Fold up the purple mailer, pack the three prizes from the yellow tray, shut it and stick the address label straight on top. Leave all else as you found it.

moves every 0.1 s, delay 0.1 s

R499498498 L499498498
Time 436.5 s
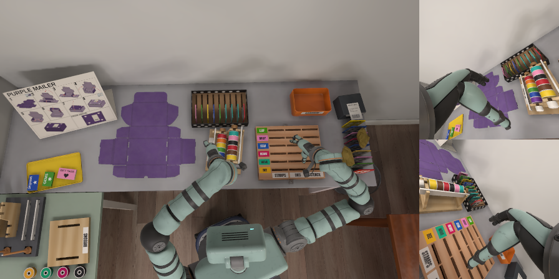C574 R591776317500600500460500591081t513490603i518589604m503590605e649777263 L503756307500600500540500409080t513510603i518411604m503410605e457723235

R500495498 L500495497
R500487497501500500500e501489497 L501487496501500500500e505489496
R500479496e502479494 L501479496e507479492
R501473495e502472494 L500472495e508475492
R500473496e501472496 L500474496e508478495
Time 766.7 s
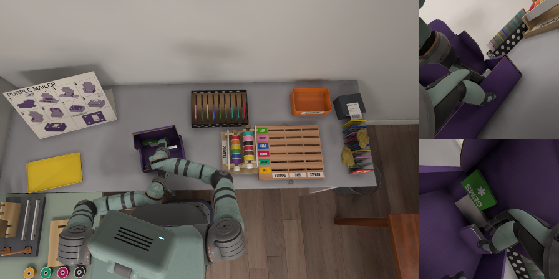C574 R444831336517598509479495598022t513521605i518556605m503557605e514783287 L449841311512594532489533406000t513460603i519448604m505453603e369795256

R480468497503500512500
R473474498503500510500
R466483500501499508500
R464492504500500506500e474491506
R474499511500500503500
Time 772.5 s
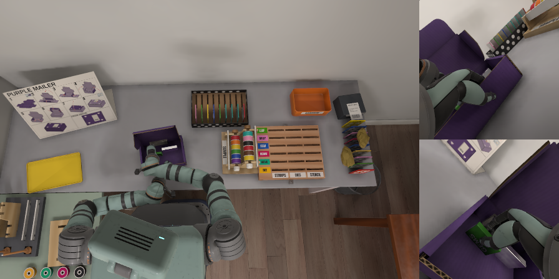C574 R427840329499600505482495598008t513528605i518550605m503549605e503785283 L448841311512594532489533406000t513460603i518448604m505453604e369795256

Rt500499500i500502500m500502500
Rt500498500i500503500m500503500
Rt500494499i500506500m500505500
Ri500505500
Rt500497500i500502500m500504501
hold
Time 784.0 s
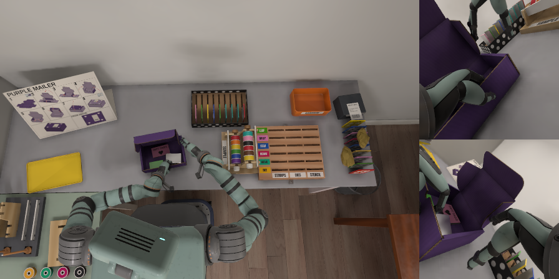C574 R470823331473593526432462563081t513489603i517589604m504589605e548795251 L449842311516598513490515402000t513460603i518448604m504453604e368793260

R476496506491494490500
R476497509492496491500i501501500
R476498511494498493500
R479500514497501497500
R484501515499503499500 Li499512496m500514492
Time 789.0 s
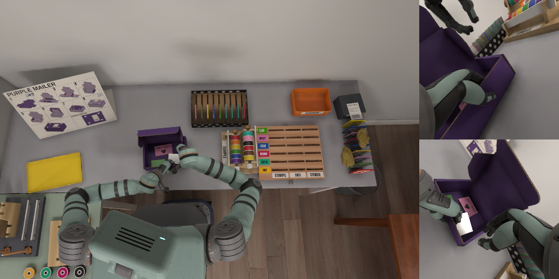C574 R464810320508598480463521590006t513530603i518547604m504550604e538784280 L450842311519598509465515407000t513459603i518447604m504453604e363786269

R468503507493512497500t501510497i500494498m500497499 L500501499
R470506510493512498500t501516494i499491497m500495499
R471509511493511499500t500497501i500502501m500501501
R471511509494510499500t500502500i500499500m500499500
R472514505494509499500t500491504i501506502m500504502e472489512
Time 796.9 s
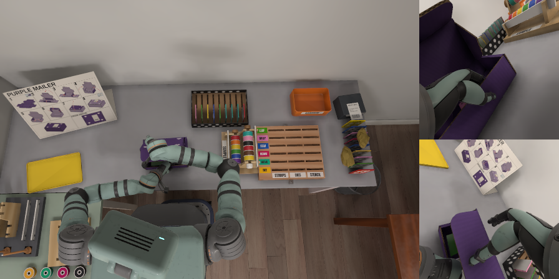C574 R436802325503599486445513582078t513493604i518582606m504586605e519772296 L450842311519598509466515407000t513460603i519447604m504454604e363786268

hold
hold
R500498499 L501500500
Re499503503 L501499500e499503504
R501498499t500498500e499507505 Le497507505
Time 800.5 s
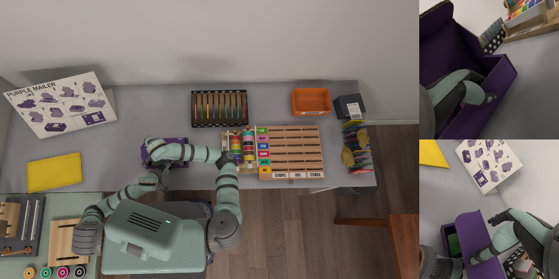C574 R436802325503599486445513582079t513493604i518583606m504586605e517782307 L450841311519598508465515408000t514462604i519447604m505453604e369819253

Rt502500500 Lt499501499i500497500m501497500
Lt499502499i500497500m501497500
Rt501501500 Lt498514500i500490501m500490501
Lt498520500i499490501m499490501
Lt499516501i499493501m498493501
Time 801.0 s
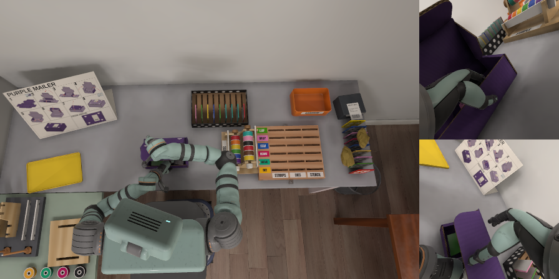C574 R436802325503599486445513582079t514493604i518584606m504586605e517782307 L450842311519598508465515408018t513472604i519438605m505444605e369819253

Lt500508501i499498501
Li499501501
Rt500501500 Li500503500
Li500504500
L501499500i500505500
Rt500502501
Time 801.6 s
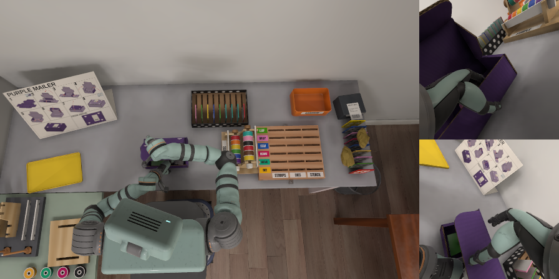C574 R436802325503599486445513582079t513493604i518584606m504586605e517782307 L450842311519598508465515408027t513481605i518439605m504442605e369819253

hold
Rt500503501
Rt500503500
hold
hold
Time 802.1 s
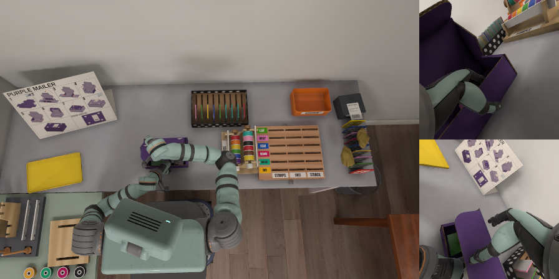C574 R436802325503599486445513582077t513495604i518584606m504586605e517782307 L451842311519598508465515408026t513480605i518442606m504442605e369819253

L500498499501500501500
L500493499506499505500
L500488499511499508500
Rt501502500 L500485499513500509500
L500483498514501507500
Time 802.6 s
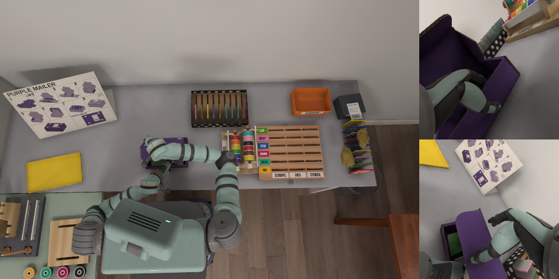C574 R436802325503599486445513582077t513495604i518584606m504586605e517782307 L450838312509597522463524410026t513480605i518442606m504442605e371820252

L498480497513503499500
L495479496510505492500
Rt500501500 L491483495504509494500
L488488494497513500500
L486493493494515504500
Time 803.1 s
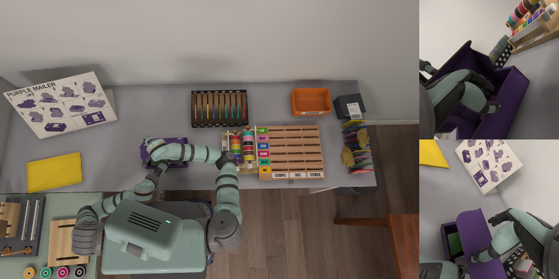C574 R436802325503599486445513582076t513497604i518584606m504586605e517782307 L446829310517593531453536419026t513480605i518442606m504442605e360814254

L484495492493516505500
L479496492492515504500
L472496492492515504500
L462497494492514504500
L455499496491513505500
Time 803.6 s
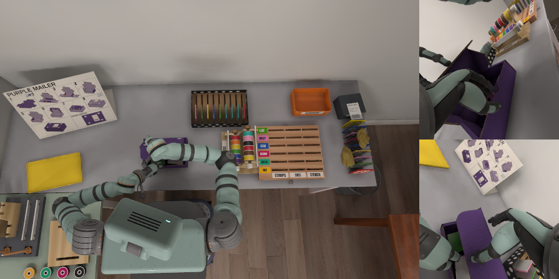C574 R436802325503599486445513582076t513497604i518584606m504586605e517782307 L432827306516598513429520432026t513480605i518442606m504442605e339793260

L453499497491513505500
L453499501491512504500
L458499515492508501500
L466499530493504498500
L482503540495501497500
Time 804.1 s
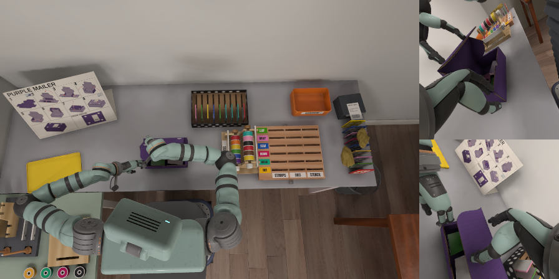C574 R436802325503599486445513582076t513497604i518584606m504586605e517782307 L408828311513599495417509444026t513480605i518442606m504442605e326764262

L496507541
L502505525499500500500
hold
hold
hold
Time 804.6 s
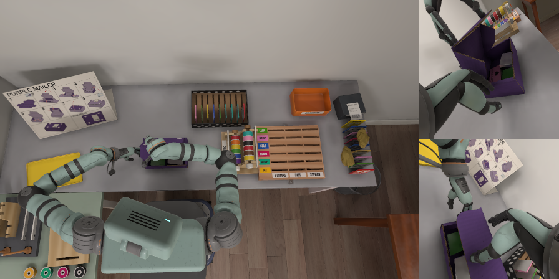C574 R436802325503599486445513582076t513497604i518584606m504586605e517782307 L407830322515599493417508444026t513480605i518442606m504442605e329766268

hold
L501499500
hold
hold
hold
hold
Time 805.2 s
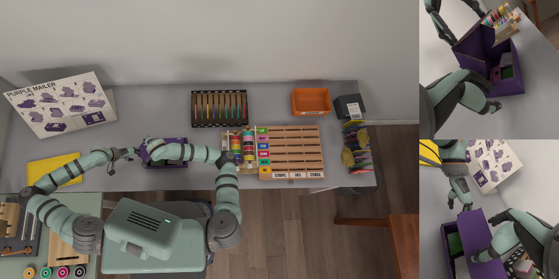C574 R436802325503599486445513582075t513497604i518584606m504586605e517782307 L407830322515599493417508444026t513480605i518442606m504442605e329766268

hold
Rt501500500
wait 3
Rt501501500
hold
L501498498
L504496498498500503500
L507493497496500506500
L508492497495501508500
R501500498 L508493497495500507500
R501505494502501499500 L505497495497500504500
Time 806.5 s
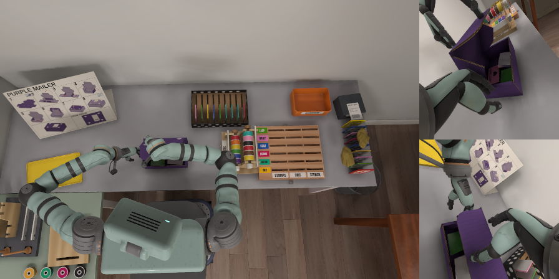C574 R436802325503599486445513582075t514497604i518584606m504586605e517782307 L410828321505599486417496444026t513480605i518442606m504442605e331764273

R501509489504502499500 L502501492499500502500
R500512486505501500500 L501502490
R500514485507498501500 L501502489
R501515486510497503500 L501503490
R502513488511498505500 L501503492
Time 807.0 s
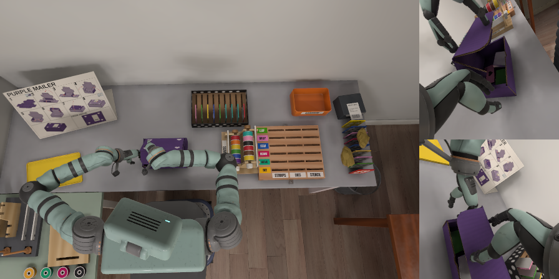C574 R435809319502600498444503583075t514497604i517585606m504586605e519789303 L410830316503599485417494444026t513480605i518442606m504442605e331764272

R502508493507499504500 L501502495
R501502497i500502499
Li500499500
hold
Ri501503499 Li500498500
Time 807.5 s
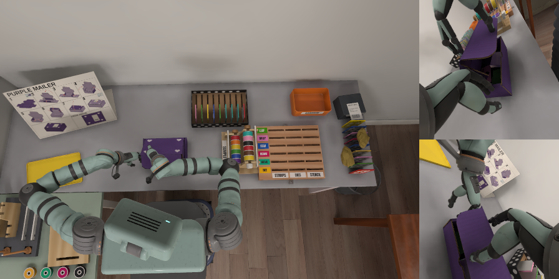C574 R435811317498600504444496582075t514497604i517584606m504586605e520792301 L410830315503599485417494444025t513480605i518443605m504442605e330765271

Ri501503498
Ri501504498
Ri501504498 Li500498500
Ri501504498
Ri501504497
Ri501505497 Li500497500
Ri501503498 Li500497501
Ri500500501
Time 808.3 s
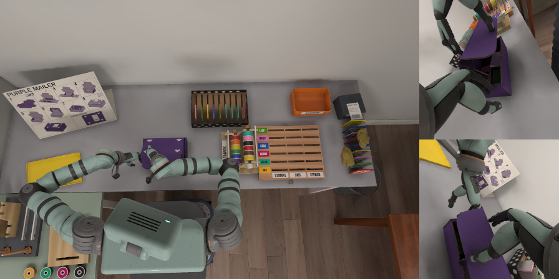C574 R435811317498600504444496582077t514497604i518588604m504586605e520792301 L410830315503599485417494444026t513480605i518441605m504442605e330765271

hold
Ri499497502
hold
L495498505501501499500
L482496518501502496500
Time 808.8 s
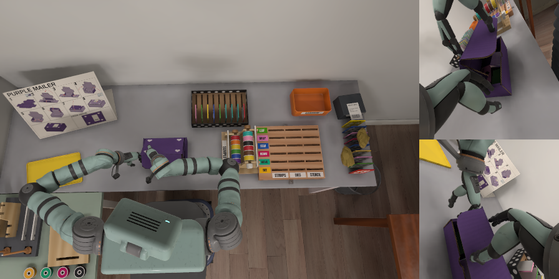C574 R435811317498600504444496582076t514497604i518586605m504586605e520792301 L410830316504599485417495444026t513480605i518441606m504442605e330764271

L478494532502503493500i500501500
L484494542504505490500
L493497547505506489500
L501501548504507492500
L508504546503509495500
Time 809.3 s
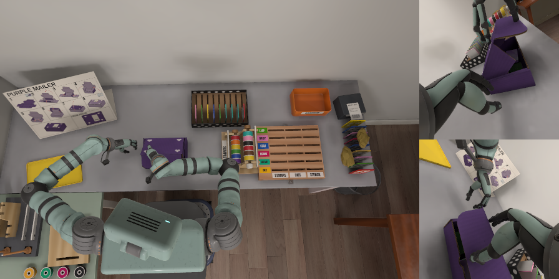C574 R435811317498600504444496582076t514497604i518586605m504586605e520792301 L402829337518598489413511452026t513480605i518441606m504442605e335770276

L514507541503511496500
L521510532503513496500
L528511520502515497500
L536511509501516498500
R501499499 L544509501501515498500
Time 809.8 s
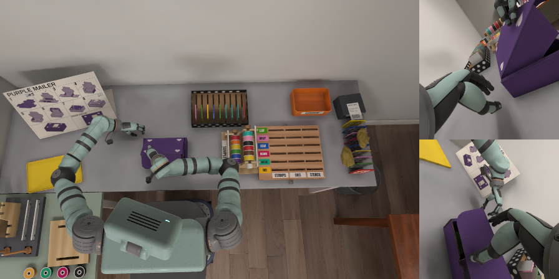C574 R435811317498600504444496582076t514497604i518586605m504586605e520792301 L413834355524596487405520475026t513480605i518441606m504442605e357781292

L549506496500514498500
L551505495500514498500e543503519
L541503495500511499500e537500515
L520500497500505500500
L505499498
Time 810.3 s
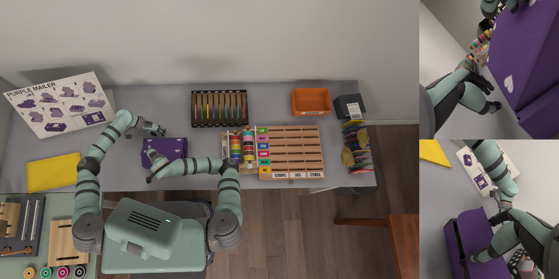C574 R436811318498600504444496582076t515497604i518586605m504586605e520792301 L436838354524595481403524498026t513480605i518441606m504442605e375783300

hold
hold
L500498499
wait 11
Rt499500500
L501498498
L501498496
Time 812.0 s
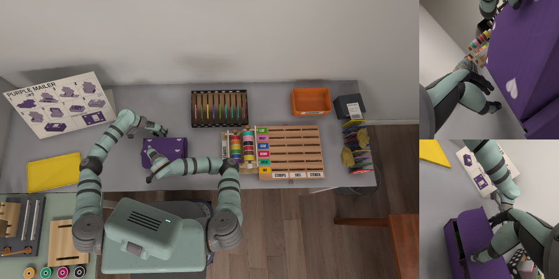C574 R436811317498600504444496582076t514498604i517586605m504586605e520792301 L436838353524595481403524498026t513480605i518441606m504442605e375783300

R500500499501500501500 L501499495500501500500
R501502498505500503500 L502499494
R501503498508500505500 L502498494500501500500
R501504499509501506500
R501505500509501506500
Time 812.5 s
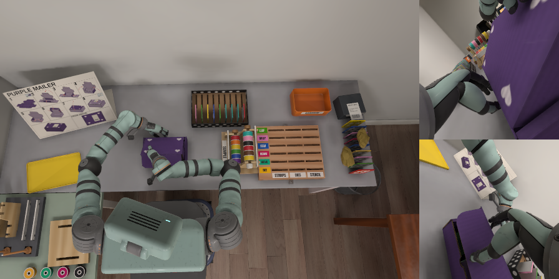C574 R435813318493599512444486582076t514497604i517586605m504586605e523795298 L437838351523595481403524500026t513480605i517441606m504442605e374783300

R501507503508500506500 Li500501499
R501510505506500504500
R501510508504500503500
R501509510 Li501500500
R500508511499500499500
